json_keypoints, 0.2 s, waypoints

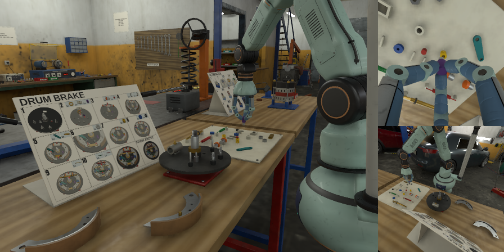R 347 -263 112, 0 -1 -100, -1 100 -1, 8, tips 0 -11 145, 11 8 146, -10 6 145. Base. Camera -9 787 355, 49 -83 -25, -86 -51 -1
{"arm": {"points": [347.3, -261.7, 232.3, 347.3, -276.6, 112.4, 346.9, -248.4, 112.2], "thumb": [0.0, -11.0, 144.7], "index": [11.1, 7.7, 145.6], "middle": [-10.2, 6.0, 145.4]}, "base": [0.0, 0.0, 0.000]}

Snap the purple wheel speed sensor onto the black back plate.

{"arm": {"points": [351.5, -213.7, 246.3, 351.5, -246.6, 126.3, 350.7, -181.1, 126.2], "thumb": [0.0, 22.9, 116.9], "index": [-30.3, -17.4, 98.7], "middle": [30.4, -17.3, 98.4]}, "base": [0.1, 0.0, 0.000]}
